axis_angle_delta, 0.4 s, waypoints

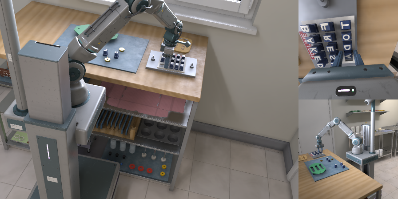R 454 -382 40, 0 0 -100, -100 0 0, 34. Base. Camera -948 -418 971, 76 5 -65, 17 -98 11

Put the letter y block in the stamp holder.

position: 0.0 0.0 1.3; rotation: 0.15 0.08 -0.99 0.3
